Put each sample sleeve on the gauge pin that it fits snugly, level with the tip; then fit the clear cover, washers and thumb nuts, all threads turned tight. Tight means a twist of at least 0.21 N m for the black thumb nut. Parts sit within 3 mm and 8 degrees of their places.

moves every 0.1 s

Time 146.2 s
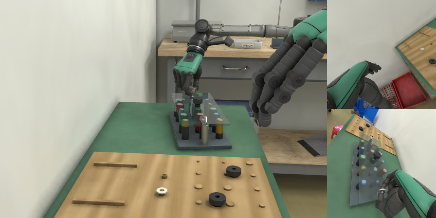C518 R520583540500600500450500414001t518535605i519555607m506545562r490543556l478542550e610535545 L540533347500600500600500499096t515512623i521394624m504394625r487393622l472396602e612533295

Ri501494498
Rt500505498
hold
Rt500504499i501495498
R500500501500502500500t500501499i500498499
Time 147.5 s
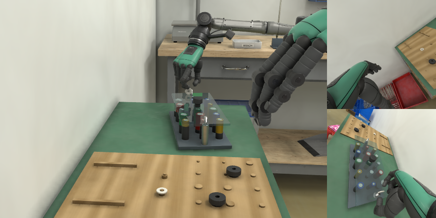C518 R520576539500600500445500417021t517522607i517573607m506544568r490541559l478540554e611534546 L540533347500600500600500499096t515512623i521394624m504394625r487393622l472396602e612533295

R495480474500502500500t499496500m500500506
R493488462500503501500t500499499m500500504l500500502
R491495453500503500500t500499499r500500502l500500502
R491500448500504500500m500500502r500500502e496496499
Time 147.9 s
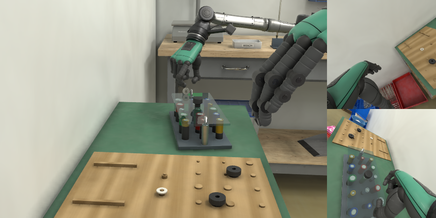C518 R517572522500600500441501419024t516520606i516575607m506543573r490541563l478540557e611533546 L540533347500600500600500499096t515512623i521394624m504394625r487393622l472396602e612533295

R490504447499504500500r500500502l501500502e494495498
R490506447499505501500r500500502e491495497
R491508447500505501500l500500502e488496496
R491507446500505501500r500499501l500500501e485494494
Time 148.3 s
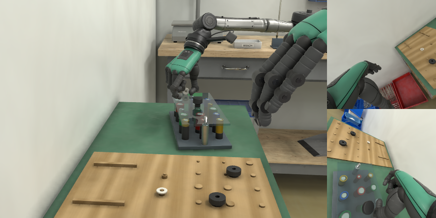C518 R513575499500600501435501424025t516519606i516575607m506543574r490541566l478540559e607531544 L540533347500600500600500499096t515512623i521394624m504394625r487393622l472396602e611533295

R491507447499505500500
R490507448499506500500
R491507448500506501500
R491507447500506501500e475490485
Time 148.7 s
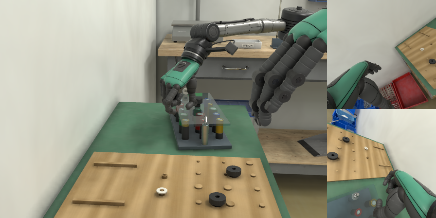C518 R509578476500600501429501430025t516519606i516575607m506543574r490540566l478540559e598528539 L540533347500600500600500499096t515512623i521394624m504394625r487393622l472396602e611533295

R491507447500506500500e473487481
R490507447500505500500e470489477
R490507447499505501500e470489474
R491509448499506501500
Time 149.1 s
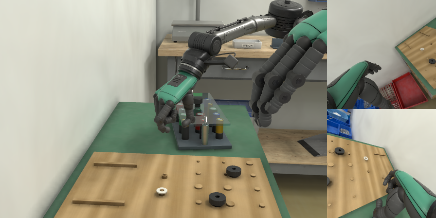C518 R505582453500600501424501436025t516519606i516575607m506543574r490540566l478540559e585523529 L540533347500600500600500499096t515512623i521394624m504394625r487393622l472396602e611533295

R490508448500506501500
R491510448500505500500
R491512449500504500500e472494460
R491515451500504500500
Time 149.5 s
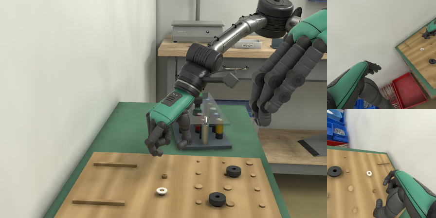C518 R501587431501600501419501441025t516519606i516575607m506543574r490540566l478540559e572520513 L540533347500600499600500499096t515512623i521394624m504394625r487393622l472396602e611533295

R491517454500504501500
R493518461499503501500
R495517470499502501500
R496513481
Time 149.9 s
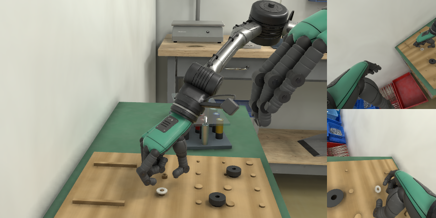C518 R499594415500600501417501444025t516519606i516575607m506543574r490540566l478540559e565523499 L540533347500600500600500499096t515512623i521394624m504394625r487393622l472396602e611533295

R498508489500501500500e496500487
R499504495e498500493
Re500499498
hold
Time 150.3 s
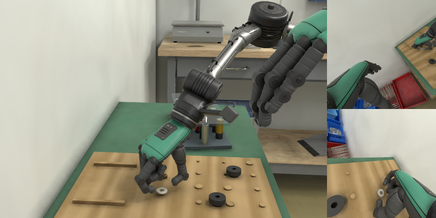C518 R498596413501600501416501445025t516519606i516575607m506543574r490540566l478540559e563524495 L540533347500600500600500499096t515512623i521394624m504394625r487393622l472396602e612533295

hold
hold
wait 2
R499499501
hold
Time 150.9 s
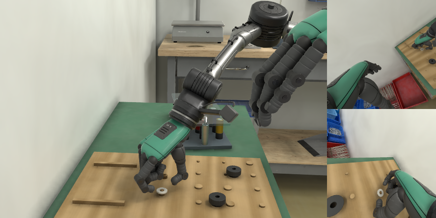C518 R498596414501600501416501445025t516519606i516575607m506543574r490540566l478540559e563524495 L540533347500600500600500499096t515512623i521394624m504394625r487393622l472396602e612533295

hold
hold
R499502501t500504500i500495500
R498505501
R499506501
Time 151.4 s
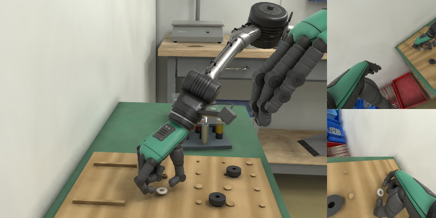C518 R497597414501600501416501445020t516522606i517570607m506543574r490540566l478540559e563524495 L540533347500600500600500499096t515512623i521394624m504394625r487393622l472396602e612533295

R500504500i500495500
hold
Rt501503500i501496500
Rt501503500i501495500
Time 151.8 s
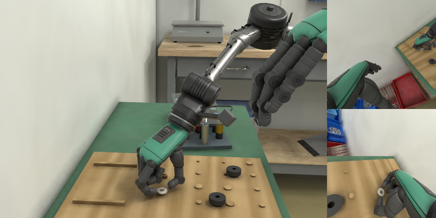C518 R497598414500600501416501445015t517525606i518566607m506543574r490540566l478540559e563525495 L540533347500600500600500499096t515512623i521394624m504394625r487393622l472396602e612533295

Rt501504500
Rt500504500i500496500
Rt500504500i500496500
Rt500503500i500495500
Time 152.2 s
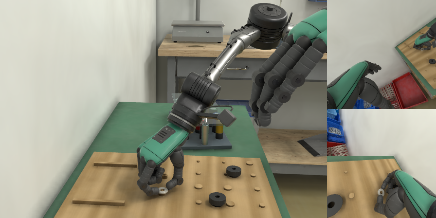C518 R497598414501600501416501445009t517529606i518562608m506543574r490540566l478540559e563525495 L540533347500600500600500499096t515512623i521394624m504394625r487393622l472396602e612533295

Ri500501500
Rt500501499i500498499m500500499
R500498501t501503498i501496498m500500497r500500498l501500498
R501494502t500505497i501493497r500500497
